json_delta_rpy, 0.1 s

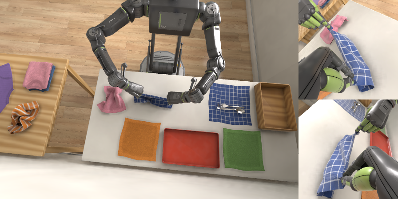R 529 -166 131, 0 1 -100, 12 99 1, 0, tips 14 39 125, 17 51 126, 6 45 63, -10 43 55, -22 41 51. L 546 56 110, 0 1 -100, 12 99 1, 0, tips 11 -40 125, 17 -51 126, 6 -45 63, -10 -43 56, -22 -42 51. Base. Camera 869 -60 1125, -29 -3 -96, -10 99 0

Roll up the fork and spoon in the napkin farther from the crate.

{"right": {"position": {"x": 5.2, "y": -1.5, "z": -0.8}}, "left": {"position": {"x": 4.3, "y": -0.9, "z": -1.1}}}
